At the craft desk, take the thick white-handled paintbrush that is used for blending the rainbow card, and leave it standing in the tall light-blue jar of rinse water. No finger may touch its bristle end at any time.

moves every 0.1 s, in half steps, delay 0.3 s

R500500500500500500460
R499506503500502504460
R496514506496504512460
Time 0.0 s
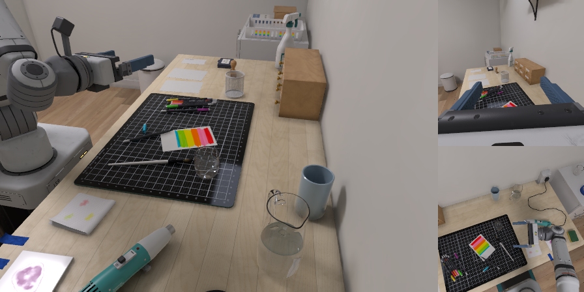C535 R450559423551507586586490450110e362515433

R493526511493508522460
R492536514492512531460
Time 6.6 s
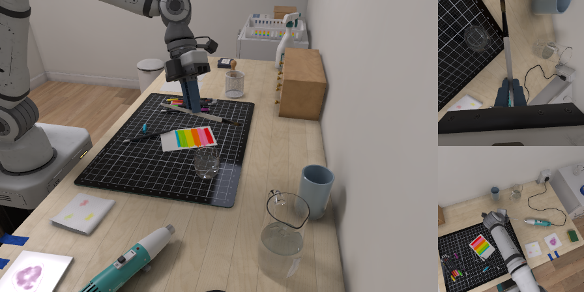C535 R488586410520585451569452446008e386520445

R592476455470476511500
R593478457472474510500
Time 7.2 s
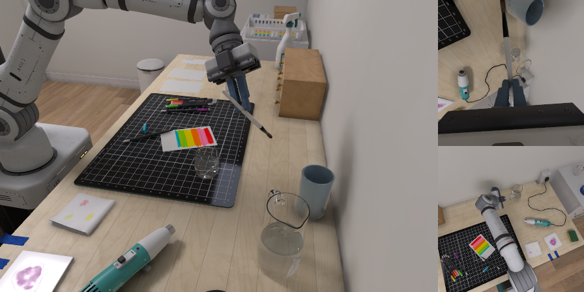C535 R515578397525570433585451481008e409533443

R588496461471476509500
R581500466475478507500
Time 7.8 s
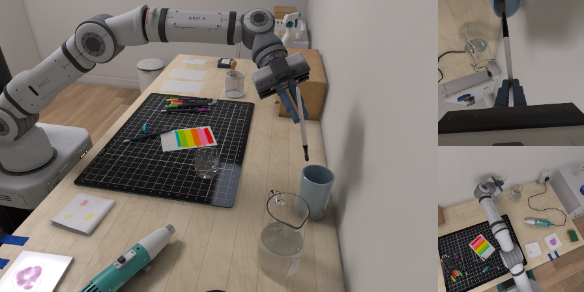C535 R543575384536552423591462516008e430556439

hold
hold
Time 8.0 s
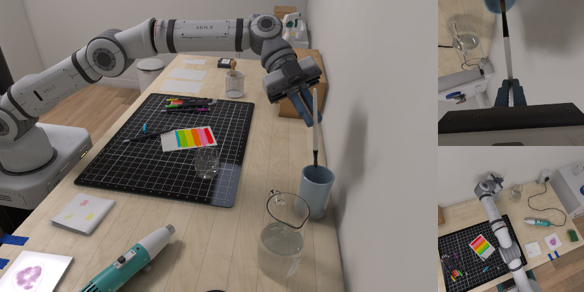C535 R548576382538549422591465523008e435564437

hold
R501520504
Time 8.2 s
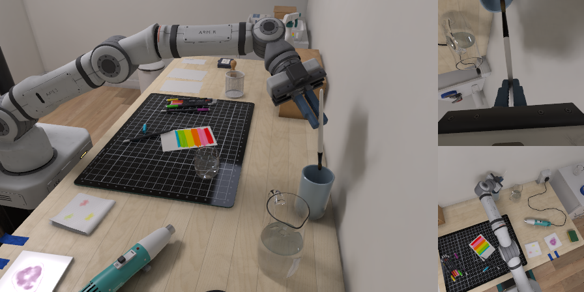C535 R550576381539548422591465524008e436566437

R502544506499500498500
R505570509
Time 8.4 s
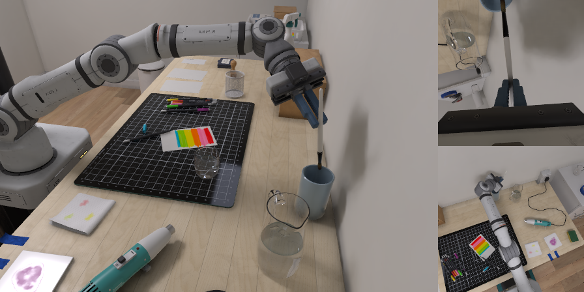C535 R550576381539548422591465524008e436566437

R506582511501500497500
R508590510
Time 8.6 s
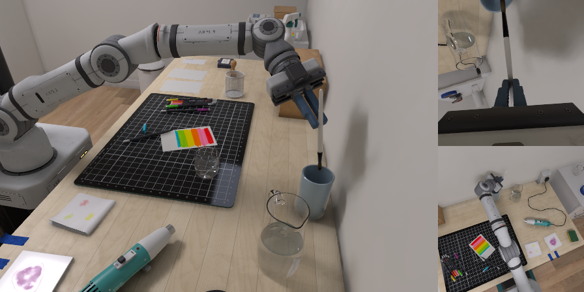C535 R550577381539548422591465524008e436565437

R508588510
R505574509
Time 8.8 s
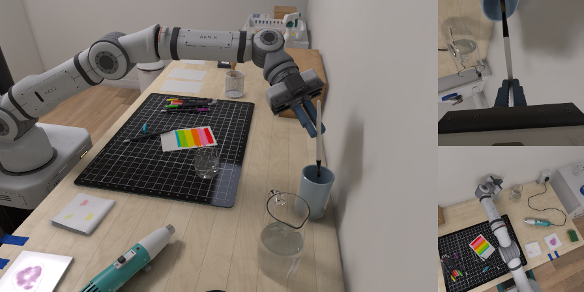C535 R550583382540547421590465524008e435564438

R505556507
R504538505
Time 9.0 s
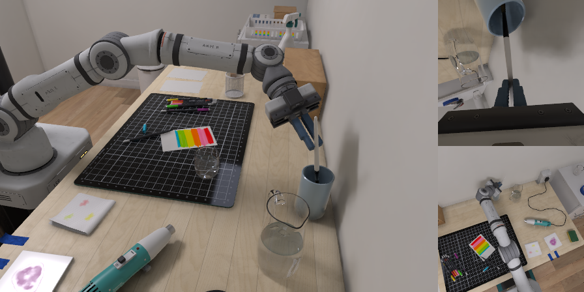C535 R551593383540547422590464524008e436565438

R501524504
R499510503
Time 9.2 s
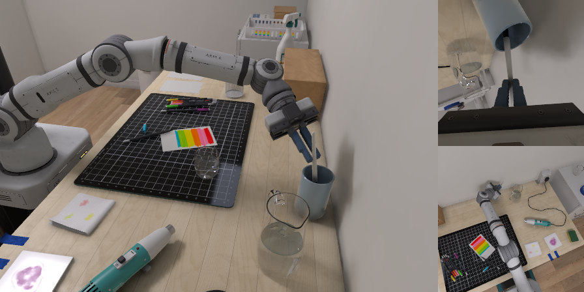C535 R552601384540547421590464524008e436566439

hold
hold
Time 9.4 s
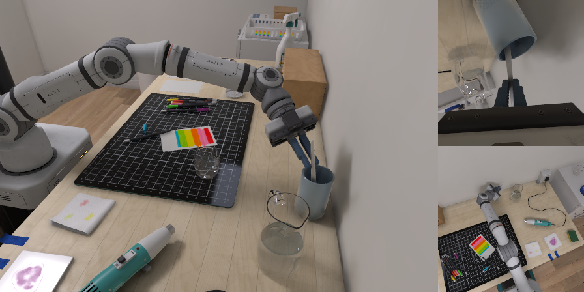C535 R553605384540548422590464524008e437568439

R500500500500500500522
hold
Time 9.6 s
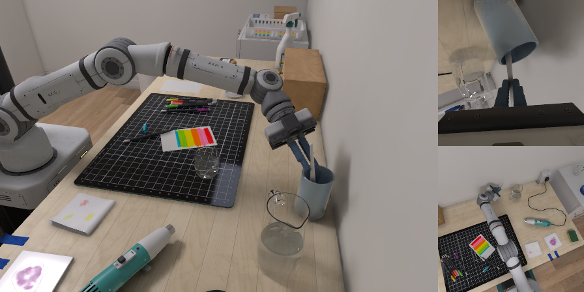C535 R552607385540547422590464524008e437568439

hold
R500498500
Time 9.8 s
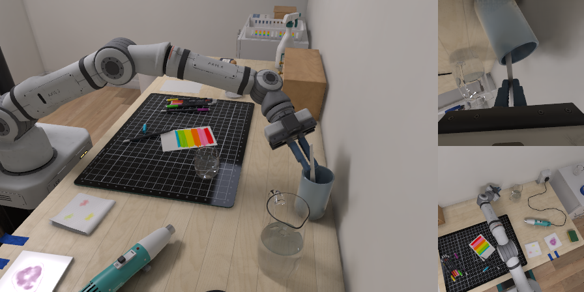C535 R553607385540548422590464524008e437568439

hold
hold
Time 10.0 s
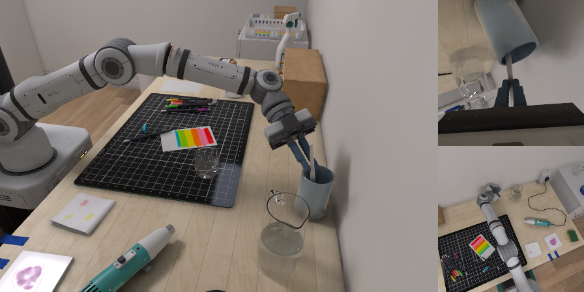C535 R553607385540548422590464524009e437568439

R497498503500500500525
R486484526
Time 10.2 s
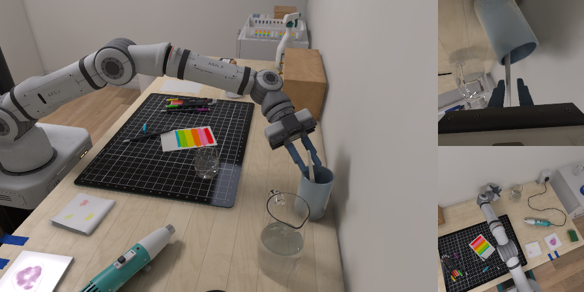C535 R553607385540548422590464524027e437568439

R473466553
R461450578
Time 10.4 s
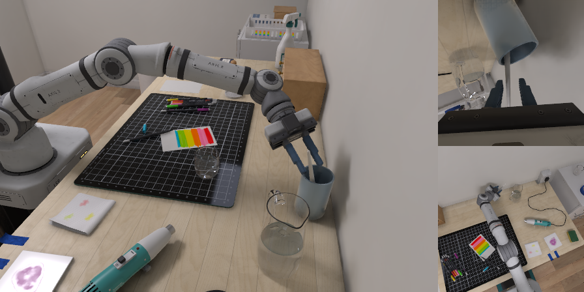C535 R553607385540548422590464524030e437568439

R455448585
R458450584
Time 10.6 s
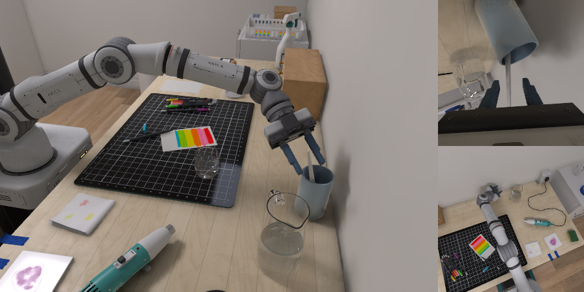C535 R552606386540548422590464524047e437566440

R464456571
R477476543
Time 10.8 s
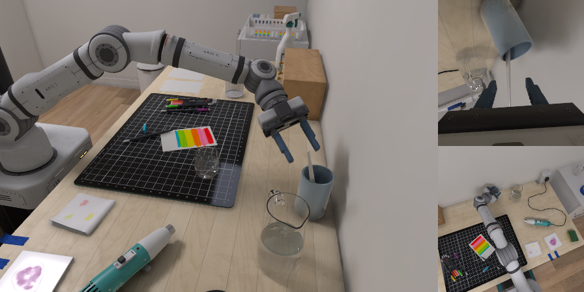C535 R548601394540547422590464524055e433559444

R491492516
hold
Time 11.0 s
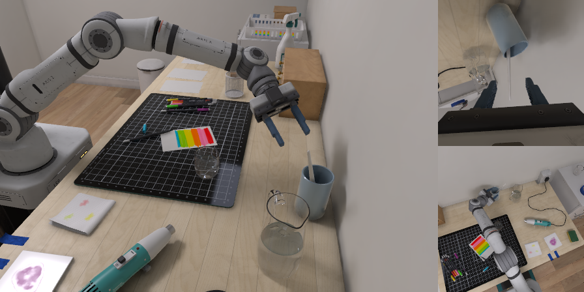C535 R544596403540547422590464525055e429553448

hold
R500498500
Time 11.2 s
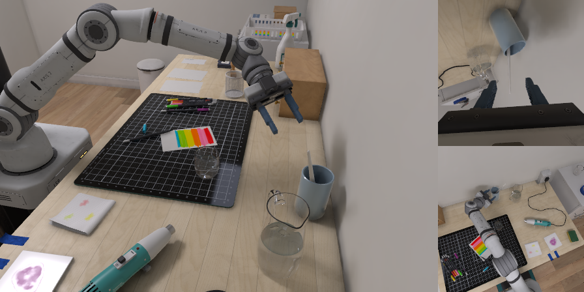C535 R541593408540547422590464524055e426550450

hold
hold
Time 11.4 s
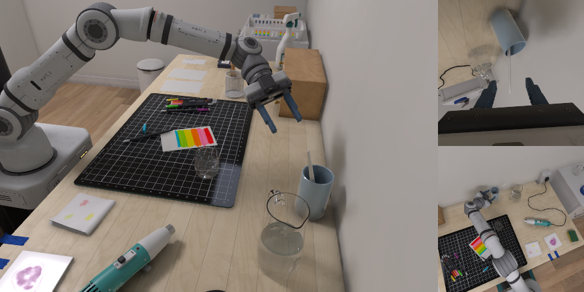C535 R541593408540548422590464524055e426550450

hold
hold
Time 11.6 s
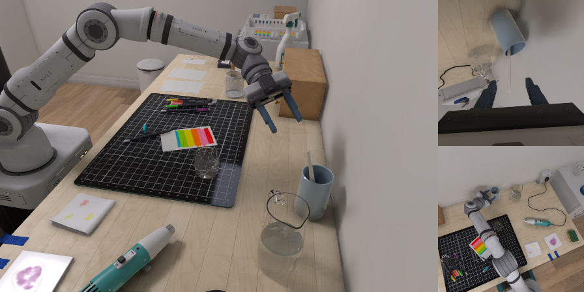C535 R541593408540548422590464524055e426550450

hold
hold
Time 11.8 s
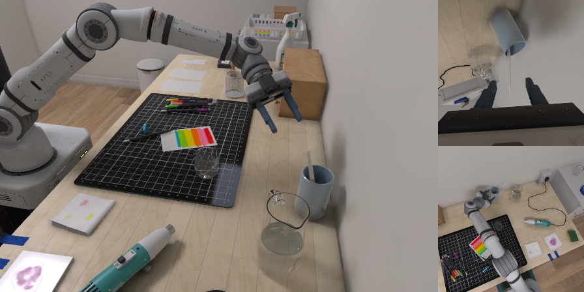C535 R541593408540548422590464524055e426550450

hold
hold
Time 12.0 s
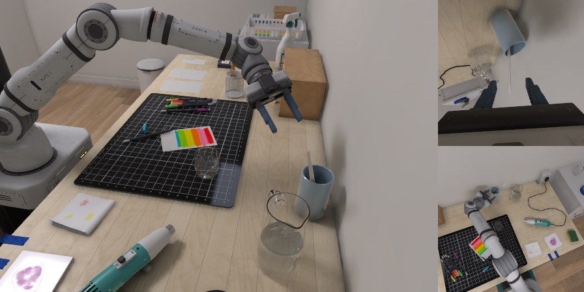C535 R541593408540548422590464524055e426550450

hold
hold
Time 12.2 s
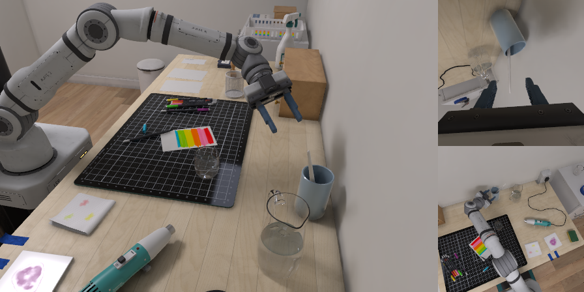C535 R541593408540548422590464524055e426550450

done
